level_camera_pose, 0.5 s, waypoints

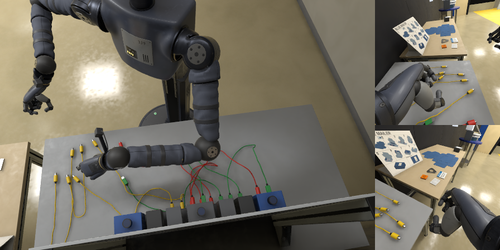R -623 929 469, 14 88 -45, -96 0 -29, 16, tips 17 25 106, 17 69 108, 6 44 74, -10 40 66, -21 39 60. L -361 907 254, -25 88 41, 86 1 51, 14, tips 17 -26 107, 17 -68 107, 6 -43 75, -10 -40 66, -21 -39 60. Base. Camera 1108, 1 91 41, 100 -1 0
R344732367514588455404500471016t500500500i500500500m500500500r500500500l500500500 L410727314475588541586501551014t500500500i500500500m500500500r500500500l500500500 B500500500

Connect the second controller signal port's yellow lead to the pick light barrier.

R344732367514588455404500471017i499500500m500500501r500500501 L410727313475588541586501551014 B500500420
